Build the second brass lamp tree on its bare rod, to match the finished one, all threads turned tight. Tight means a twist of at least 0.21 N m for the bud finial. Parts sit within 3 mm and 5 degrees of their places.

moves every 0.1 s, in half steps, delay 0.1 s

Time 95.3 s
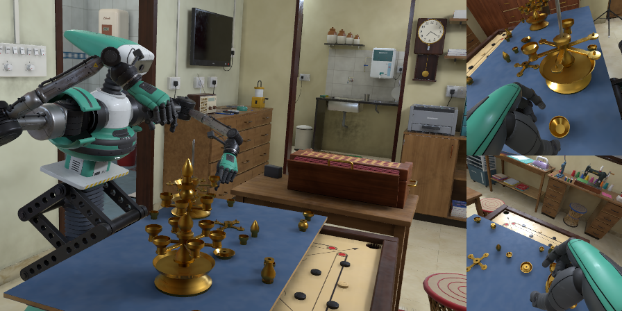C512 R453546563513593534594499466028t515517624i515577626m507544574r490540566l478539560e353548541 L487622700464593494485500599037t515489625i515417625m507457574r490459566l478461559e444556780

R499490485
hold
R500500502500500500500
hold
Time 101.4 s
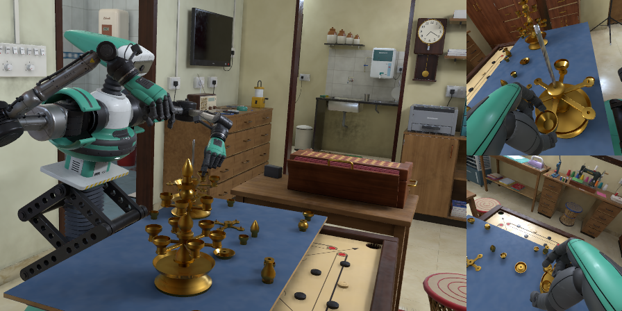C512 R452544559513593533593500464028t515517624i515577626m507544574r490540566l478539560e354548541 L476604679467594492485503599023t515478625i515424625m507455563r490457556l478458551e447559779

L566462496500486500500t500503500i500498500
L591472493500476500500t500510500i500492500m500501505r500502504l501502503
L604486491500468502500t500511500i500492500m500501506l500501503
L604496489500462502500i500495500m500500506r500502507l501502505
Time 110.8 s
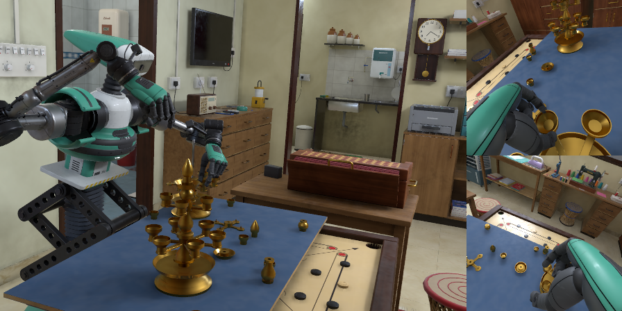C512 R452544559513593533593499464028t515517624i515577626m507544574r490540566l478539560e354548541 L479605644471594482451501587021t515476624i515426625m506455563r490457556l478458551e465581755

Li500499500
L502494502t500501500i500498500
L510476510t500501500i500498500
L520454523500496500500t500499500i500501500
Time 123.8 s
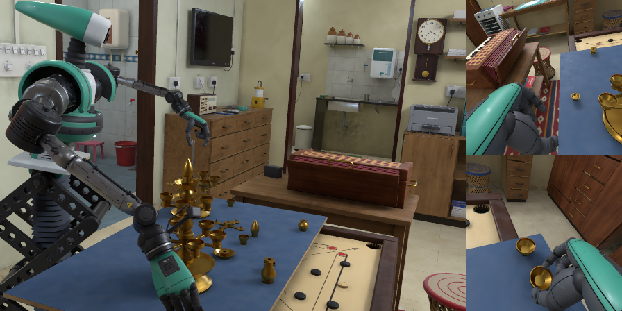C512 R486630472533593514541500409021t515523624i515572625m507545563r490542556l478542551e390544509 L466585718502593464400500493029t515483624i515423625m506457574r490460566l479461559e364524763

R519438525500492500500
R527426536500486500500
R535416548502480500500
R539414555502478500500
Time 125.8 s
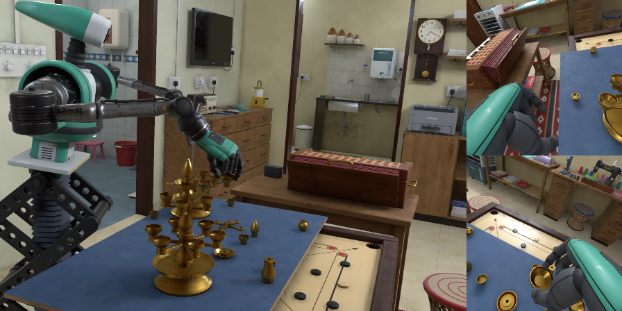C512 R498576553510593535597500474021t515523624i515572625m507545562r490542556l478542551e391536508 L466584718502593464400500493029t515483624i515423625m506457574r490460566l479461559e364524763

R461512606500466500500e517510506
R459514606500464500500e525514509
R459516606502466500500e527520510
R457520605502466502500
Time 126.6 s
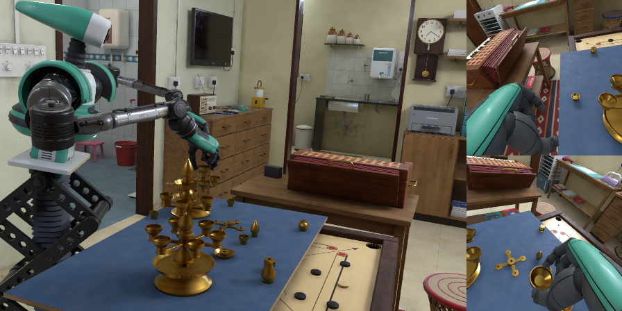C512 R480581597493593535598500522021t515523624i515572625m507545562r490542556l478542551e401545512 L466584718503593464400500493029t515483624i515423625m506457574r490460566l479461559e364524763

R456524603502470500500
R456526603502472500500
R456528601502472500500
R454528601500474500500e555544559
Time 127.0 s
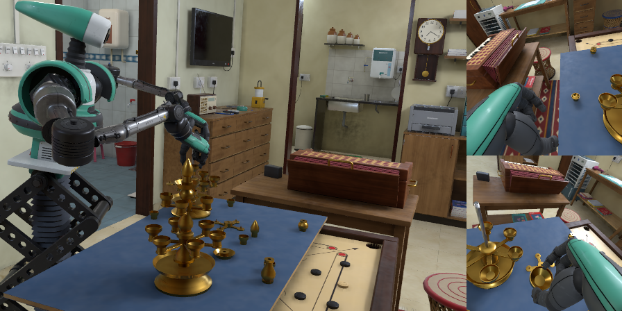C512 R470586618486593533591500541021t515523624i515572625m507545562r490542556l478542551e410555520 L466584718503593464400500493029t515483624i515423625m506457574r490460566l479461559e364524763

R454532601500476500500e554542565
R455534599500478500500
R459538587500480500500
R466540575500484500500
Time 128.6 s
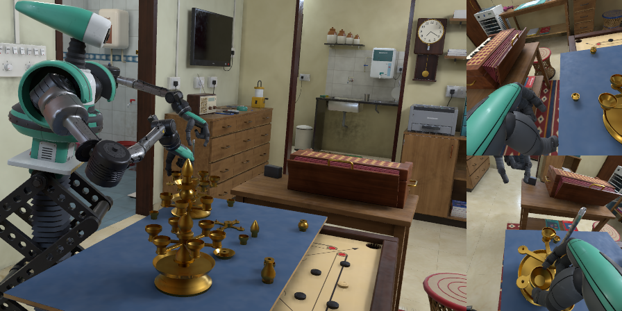C512 R454600652478593528578500563021t515523624i515572625m507545562r490542556l478542551e423571541 L466584718503593464400500493029t515483624i515423625m506457574r490460566l479461559e364524763

R485502515
R479504520
R482506517
R487506514
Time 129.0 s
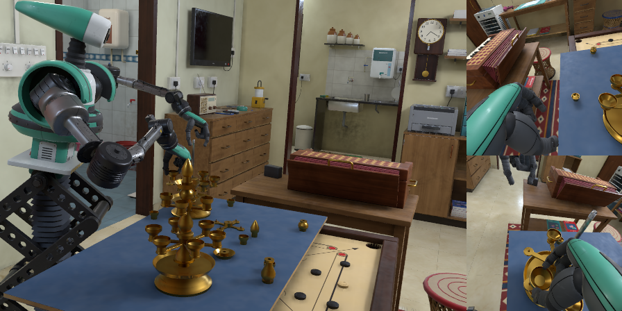C512 R450600655478593528578500563021t515523624i515572625m507545562r490542556l478542551e424572543 L466584718503593464400500493029t515483624i515423625m506457574r490460566l479461559e364524763

R490506510502500502500
R495508505
R500512500
R502512498
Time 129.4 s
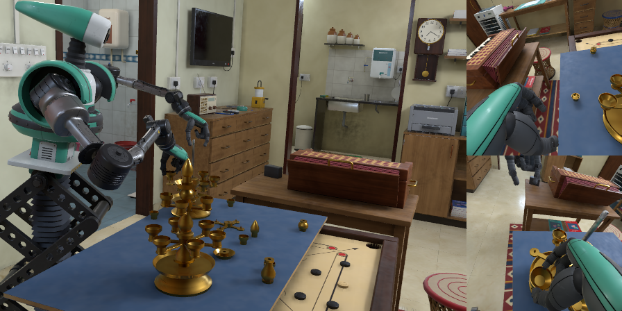C512 R448602657477593528578500563021t515523624i515572625m507545562r490542556l478542551e424574545 L466584718503593464400500493029t515483624i515423625m506457574r490460566l479461559e364524763

R503512497
R503512497
R503512497
hold
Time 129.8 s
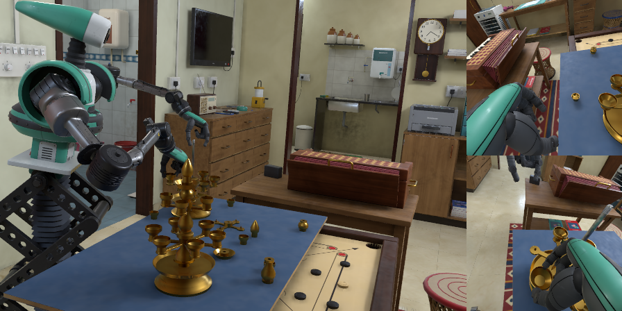C512 R448604657477593528578500563021t515523624i515572625m507545562r490542556l478542551e423574544 L466584718503593464400500493029t515483624i515423625m506457574r490460566l479461559e364524763

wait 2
Rt501507499i501493499
R502498498t501500500i500499500
Rt500499500i500501500
R505496495t500499500i500502500
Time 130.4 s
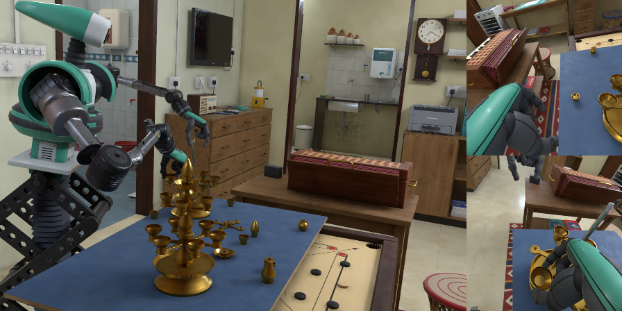C512 R448604657477593528578500563022t515522624i514573625m507545562r490542556l478542551e423574544 L466584718503593464400500493029t515483624i515423625m506457574r490460566l479461559e364524763

R514484483500502500500t500498500i500502500
R526470465500504500500t500501500i500499500
R543466442500516498500t500494500i500505500m500500501r500500501l500500501e496470462
R555472422502528498500t500493500m500499506r500500503l500498504
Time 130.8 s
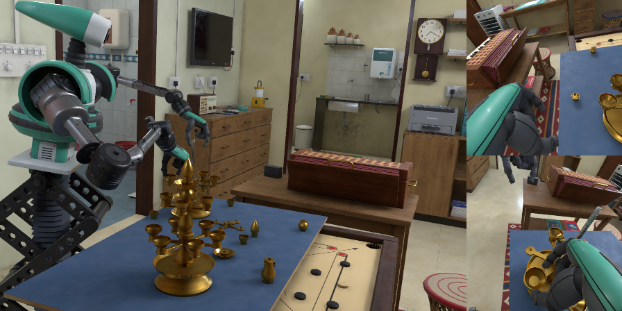C512 R450601654477593529578500562024t515520624i514575625m507545562r490542556l478542551e423572542 L466584718503593464400500493029t515483624i515423625m506457574r490460566l479461559e364524763

R561482415502536498500i500506500m500500507r500499503l500499503
R559490416502538500500m500500506r500498507l501498505
R555498424502540498500m500500506r500500504l500500503
R552500427502540498500t500499500r500500503l500500503
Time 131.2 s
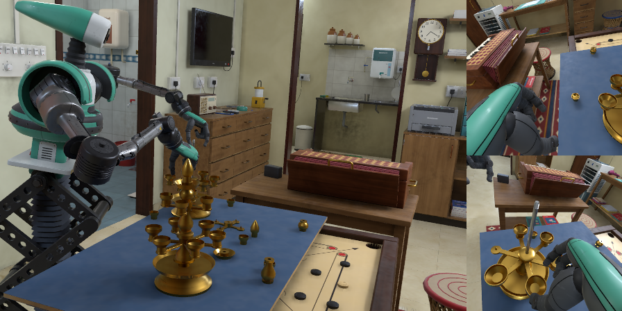C512 R462596639486593534590498543033t515514624i514580625m507544569r490541560l478540554e418567531 L466584718503593464400500493029t515483624i515423625m506457574r490460566l479461559e364524763

R550504429502540498500m500499504r500500502l500500502
R547504430502540498500r500500502
R545508434502540498500r500500502
R544508438502538498500r500500502l501500501
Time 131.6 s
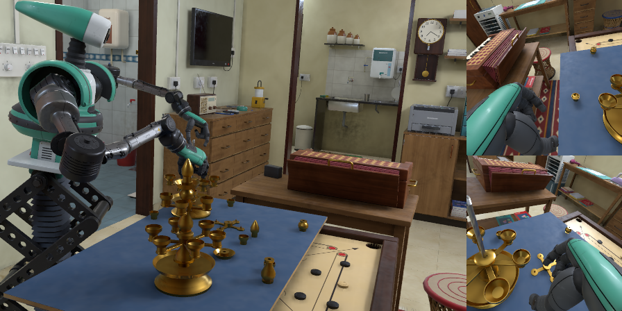C512 R472596624497592539599496516034t515513624i514581625m507543574r490541564l478540558e411564525 L466584718503593464400500493029t515483624i515423625m506457574r490460566l479461559e364524763

R543508440502538498500e491494492
R543508440502540498500e495496495
R543510440502540498500l500499501
R541510441502540498500
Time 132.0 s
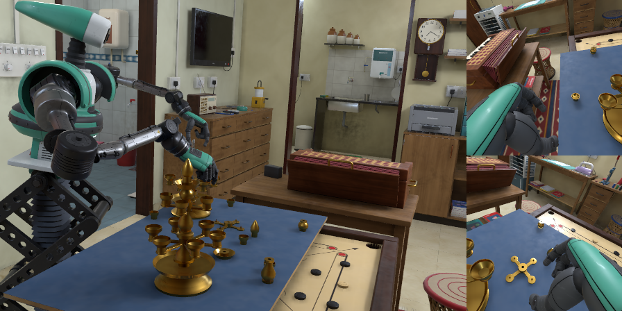C512 R481597612509591540599495488034t515513624i514581625m507543574r490541566l479540559e408562522 L466584718503593464400500493029t515483624i515423625m506457574r490460566l479461559e364524763

R541510443502540498500
R541510443502540498500
R540512445502540498500
R540512445500540498500
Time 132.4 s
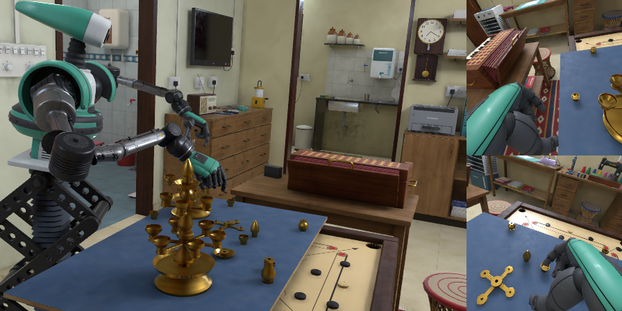C512 R489598601521590537592495461034t515513624i514581625m507543574r490541566l479539560e407563522 L466584718503593464400500493029t515483624i515423625m506457574r490460566l479461559e364524763

R540512447500538500500
R540512445502538500500
R540512447502540498500e515510515
R538512445502540498500
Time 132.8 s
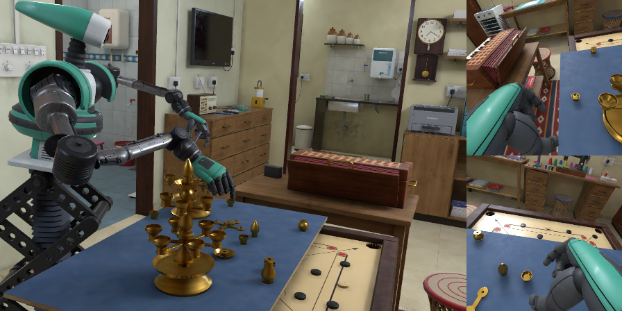C512 R498600590531590531578495438034t515513624i514581625m507543574r490541566l479539560e409566524 L466584718503593464400500493029t515483624i515423625m506457574r490460566l479461559e364524763

R540510445502540498500
R540512445502540498500
R540512445502540498500
R541514443500540498500
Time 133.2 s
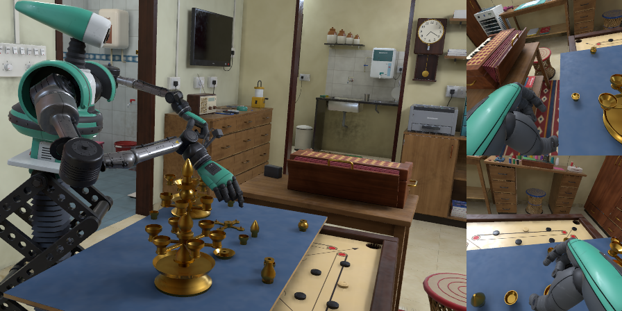C512 R506602578540589523558495418034t515513624i514581625m507543574r490541566l479539560e412568527 L466584718503593464400500493029t515483624i515423625m506457574r490460566l479461559e364524763

R541514441500540498500
R541514441502540498500
R541512439502540498500e527502528
R541514439502540498500e529500529
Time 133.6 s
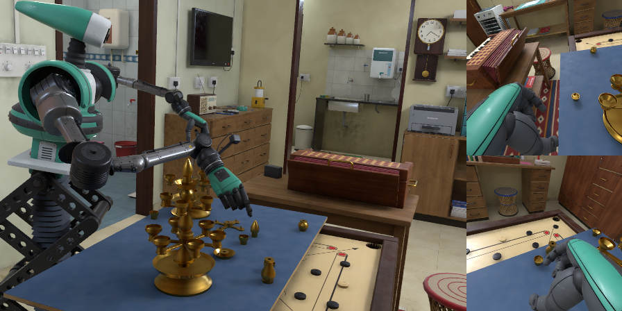C512 R514604566546588512533496406034t515513624i514581625m507543574r490541566l479539560e416571533 L466584718503593464400500493029t515483624i515423625m506457574r490460566l479461559e364524763

R542514435500540498500
R541518433502538498500
R542518429502538498500
R536522426502540498500
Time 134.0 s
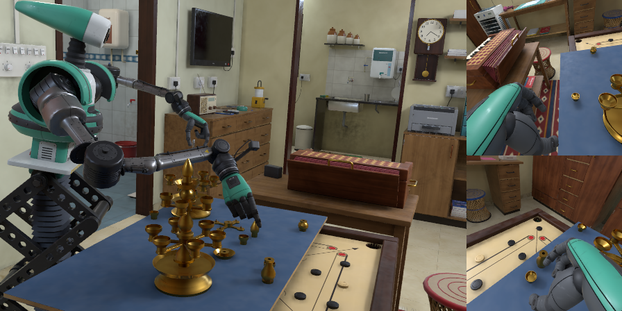C512 R522607553549587501506497400034t515513624i514581625m507543574r490541566l479539560e422571539 L466585718503593464400500493029t515483624i515423625m506457574r490460566l479461559e364524763

R518528424502540498500
R497536428500540498500
R475550444500536498500
R467558464502530498500e490514500
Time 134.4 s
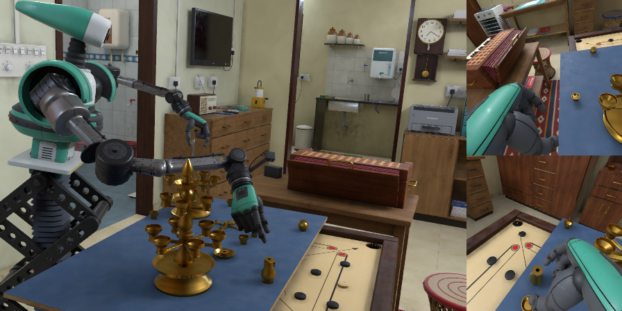C512 R525612538548587488478499402034t515513624i514581625m507543574r490541566l479539560e426570545 L466585718503593464400500493029t515483624i515423625m506457574r490460566l479461559e364524763

R480558477502518498500
R501548486500508500500
R509530494
hold
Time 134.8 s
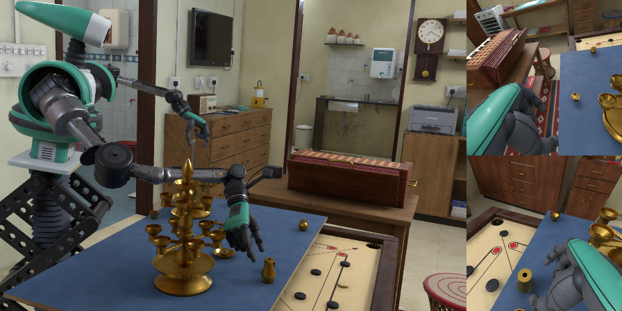C512 R521622532547587482464500407034t515513624i514581625m507543574r490541566l479539560e426573546 L466584718503593464400500493029t515483624i515423625m506457574r490460566l479461559e364524763

hold
hold
R518520494500498500500t500501500i500499500
R531536488500494500500t501507500i501493500m500500499r500500499l500500499
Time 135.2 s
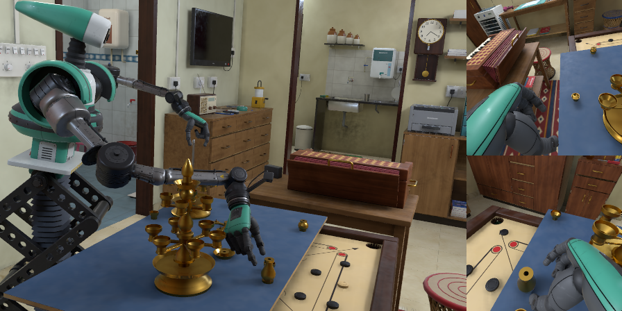C512 R521624532547587482464500407034t515513624i514581625m507543574r490541566l479539560e426573547 L466584718503593464400500493029t515483624i515423625m506457574r490460566l479461559e364524763

R535544489500492500500t500502500i500498500m499500500r500499500l501500500
R526538491500492500500t500504500i501497500
R517532495500494500500t500510499i501491499m500500498r500500499l500501499
R513524497500496500500t500504500i500496500m500501500r500501500l500501500
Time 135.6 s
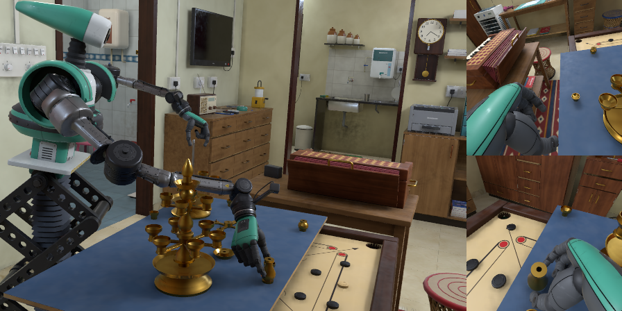C512 R527631530547587484469500405028t515517624i515577625m506543574r490540566l479539559e430572553 L466585718502593464400500493029t515483624i515423625m506457574r490460566l479461559e364524763

R509516498t500503500i500496500m500500501
Ri500500501r500500501l500500501
Rt501508499i501491499m500500499r500500499l500500499
Rt502517496i502483496m500500497r500500497l500500497
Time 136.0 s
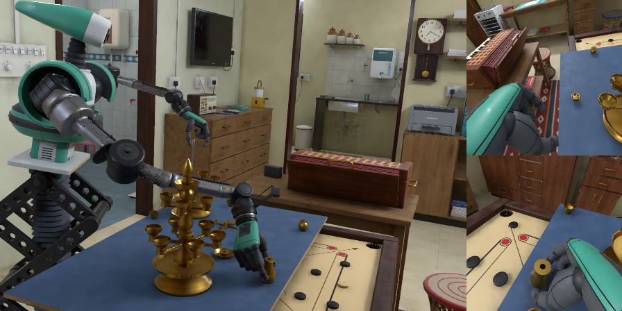C512 R528633530548587485470500405021t515522624i515573626m506543574r490541566l479540559e431572555 L466584718503593464400500493029t515483624i515423625m506457574r490460566l479461559e364524763

Rt501516496
Rm500500497r500500497
R502504498t501518496i502482496m500500497r500500497l501501498
Ri502482495m500500497l501501498
Ri502481495m500500497r500500497l501501498
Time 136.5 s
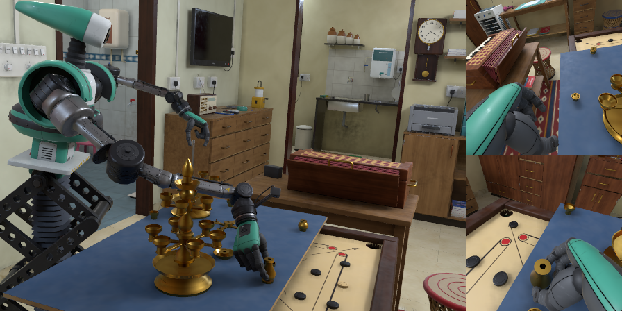C512 R528633530548587485470500405017t515524624i516570625m506543570r490541562l479540556e431572555 L466584718503593464400500493029t515483624i515423625m506457574r490460566l479461559e364524763

Rt501519495m500500497l500500498
Rm500500497r499500497l500500498
Ri502480494m500500497l500500498
R504506499t501520494r500501498l500501498
Rm500501498
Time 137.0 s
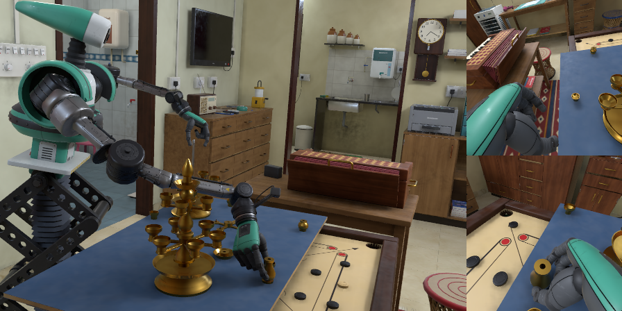C512 R528633530548587485470500405017t515524624i516570625m506543565r490540558l479541552e431572555 L466584718503593464400500493029t515483624i515423625m506457574r490460566l479461559e364524763

R504508499
Rr499501499
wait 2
R502494500
R501482504
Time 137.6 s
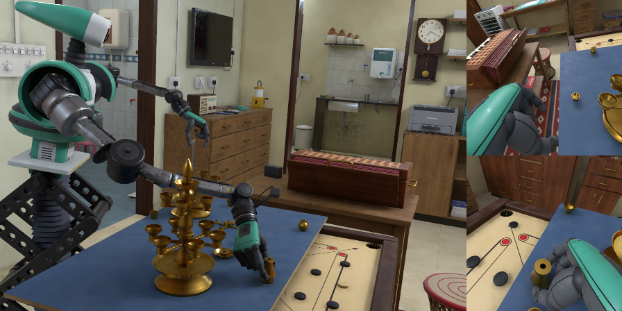C512 R528634530548587485470500405017t515525624i515570625m506544563r490542556l478542551e431572555 L466584718503593464400500493029t515483624i515423625m506457574r490460566l479461559e364524763

R499466512500498500500
R497456522500494500500
R492442539500486500500
R488436555500476500500e473498453
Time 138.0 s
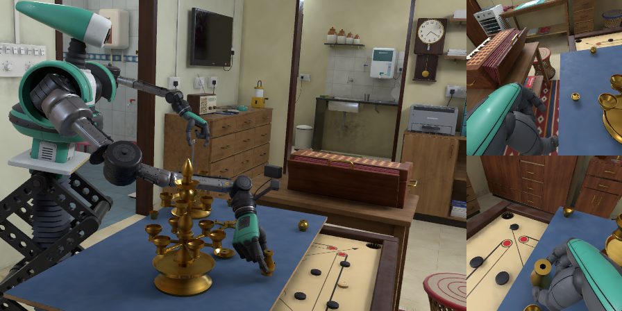C512 R527628533548587486472500404017t515525624i515570625m506544563r490542556l478542551e429572552 L466584718502593464400500493029t515483624i515423625m506457574r490460566l479461559e364524763

R486432568500468500500e472496451
R484432576500462500500e474494458
R483436580502460500500e479496465
R483438578502460500500e484492470
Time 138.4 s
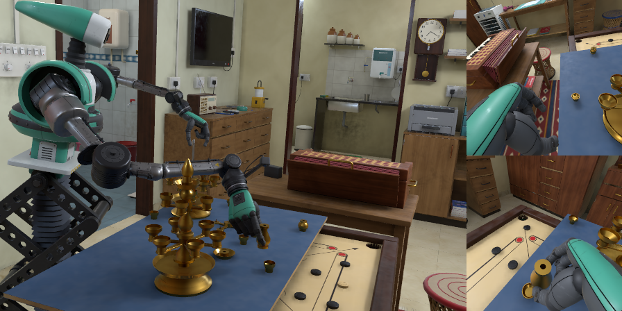C512 R524614547550587495492499400017t515525624i515570625m506544563r490542556l478542551e424572543 L466585718502593464400500493029t515483624i515423625m506457574r490460566l479461559e364524763

R484446576500458500500e487492475
R486448575500458500500e490488479
R487452571500458500500
R487452569500458500500
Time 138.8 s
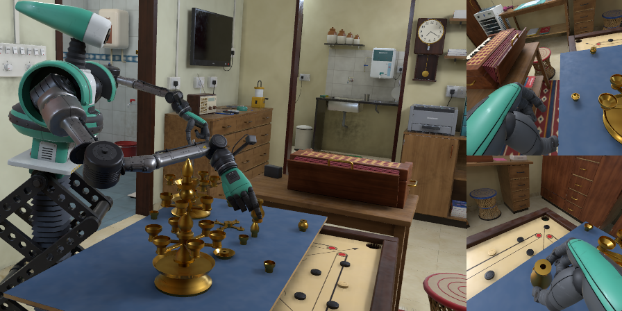C512 R520602563549587510520500402017t515525624i515570625m506544563r490542556l478542551e421571537 L466584718502593464400500493029t515483624i515423625m506457574r490460566l479461559e364524763

R487454569502458500500
R488456567502460500500
R488458565500460500500
R486458565500460500500e507486495
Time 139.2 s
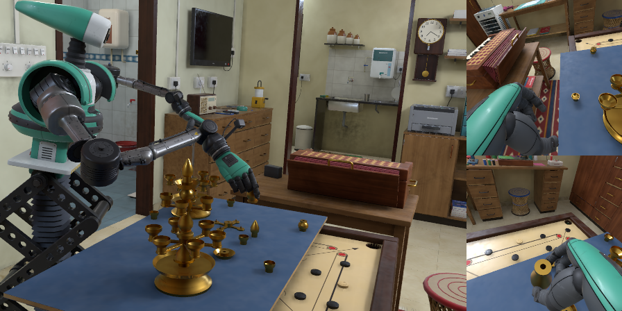C512 R517593578544587523547500412017t515525624i515570625m506544563r490542556l478542551e420569535 L466585718502593464400500493029t515483624i515423625m506457574r490460566l479461559e364524763

R486458565502458500500e509484496
R486460565502458500500e510486500
R486460565500460500500e511488504
R486460565500460500500e515490507
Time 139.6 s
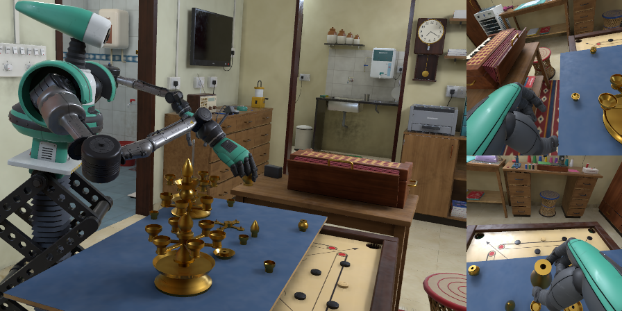C512 R514585592536587535570500428017t515525624i515570625m506544563r490542556l478542551e421566534 L466585718502593464400500493029t515483624i515423625m506457574r490460566l479461559e364524763

R486460567500458500500e516490510
R484462566502458500500e518492512
R482458566502460498500e521488517
R480460567500460500500e523490519
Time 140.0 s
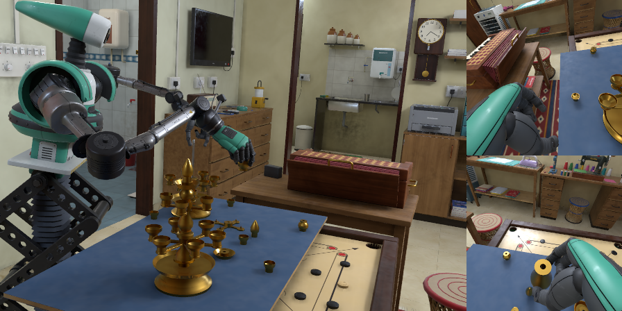C512 R511576606524587543587500451017t515525624i515570625m506544563r490542556l478542551e424564536 L466584718502593464400500493029t515483624i515423625m506457574r490460566l479461559e364524763

R479458569500460500500e526488524
R477462571502460500500e527490528
R473462572502460500500e526490530
R466462573500458500500e530490533
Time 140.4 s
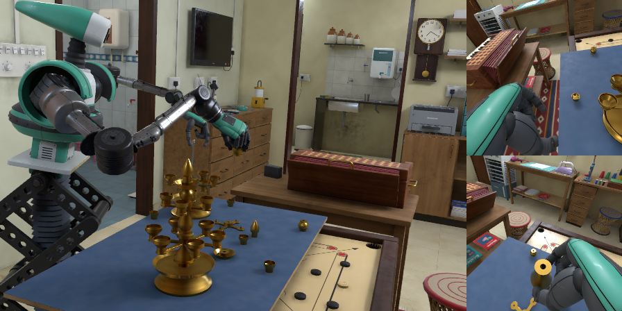C512 R505568621511587548597500477017t515525624i515570625m506544563r490542556l478542551e428562540 L466584718503593464400500493029t515483624i515423625m506457574r490460566l479461559e364524763

R458464575500458500500e527490534
R450470573500460500500e526492534
R432478569502460500500e517496528
R417494562502462500500e510504521
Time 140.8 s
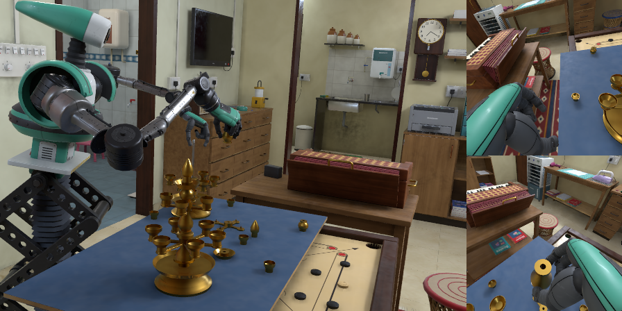C512 R496561637497587550600500506017t515525624i515570625m506544563r490542556l478542551e433560546 L466584718502593464400500493029t515483624i515423625m506457574r490460566l479461559e364524763

R417502554502466500500
R425508545500472500500
R443512537500482500500
R461516529
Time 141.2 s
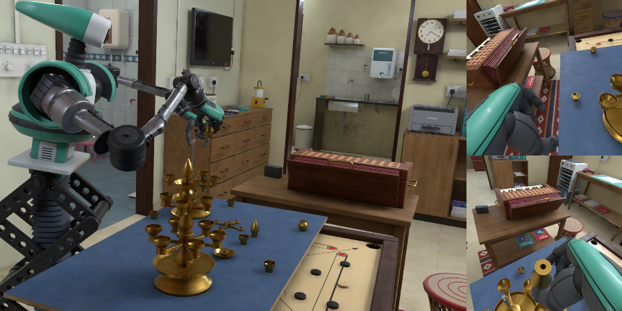C512 R480561649486587548596500529017t515525624i515570625m506544563r490542556l478542551e434562548 L466584718502593464400500493029t515483624i515423625m506457574r490460566l479461559e364524763

R481512514
hold
R503500497
hold
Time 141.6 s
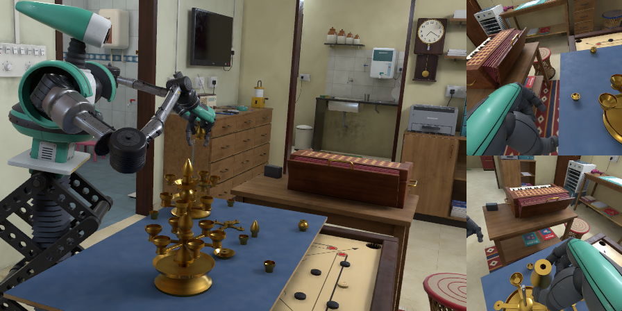C512 R474563653484587547595499532017t515525624i515570625m506544563r490542556l478542551e434563550 L466584718503593464400500493029t515483624i515423625m506457574r490460566l479461559e364524763

hold
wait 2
R503498497
hold
hold
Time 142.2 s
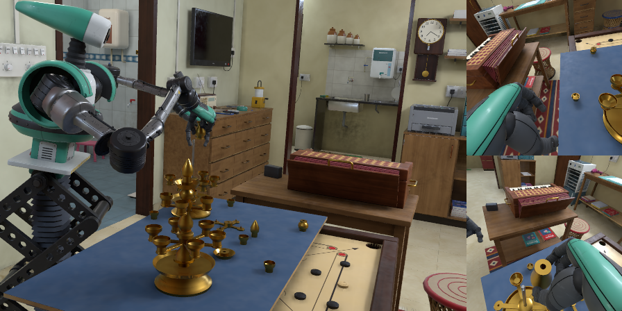C512 R474563653484587547595500532017t515525624i515570625m506544563r490542556l478542551e434563550 L466585718502593464400500493029t515483624i515423625m506457574r490460566l479461559e364524763

hold
R490500508
R480500518500500502500
R477500522
R480502518
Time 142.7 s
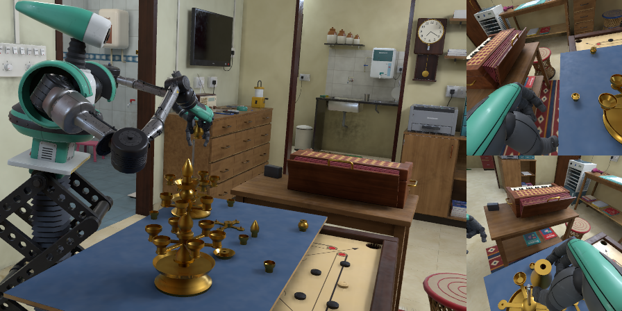C512 R471563655484587547595500532017t515525624i515570625m506544563r490542556l478542551e435563551 L466584718502593464400500493029t515483624i515423625m506457574r490460566l479461559e364524763

R485506515
R490508510502500502500
hold
hold
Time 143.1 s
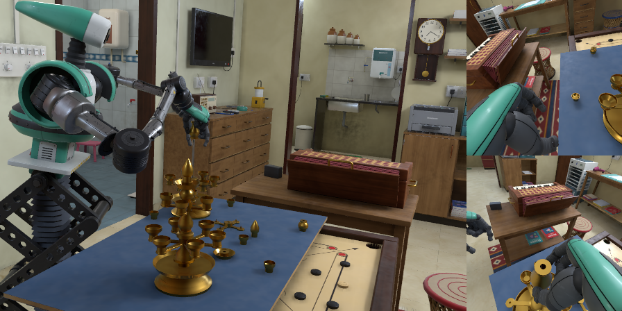C512 R468564658483586547595501532017t515525624i515570625m506544563r490542556l478542551e435564554 L466585718502593464400500493029t515483624i515423625m506457574r490460566l479461559e364524763

hold
R500502498
R502508498
R503512497
R503512497
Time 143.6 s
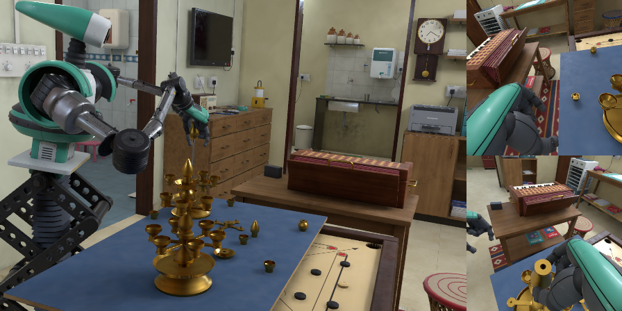C512 R468564659483586547595501532017t515525624i515570625m506544563r490542556l478542551e435565554 L466584718503593464400500493029t515483624i515423625m506457574r490460566l479461559e364524763

R503510497
hold
hold
hold
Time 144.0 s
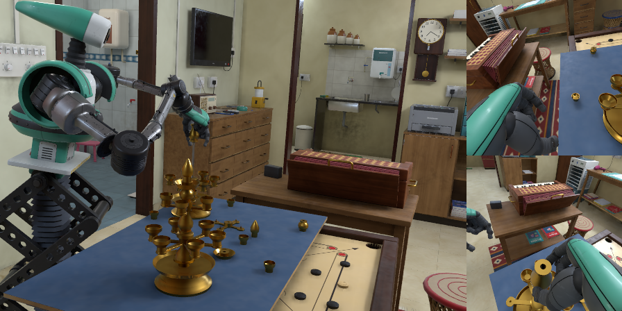C512 R468566659483586547595501532017t515525624i515570625m506544563r490542556l478542551e434566553 L466585718502593464400500493029t515483624i515423625m506457574r490460566l479461559e364524763

R500520498
R500544498
R501566496
R503574497
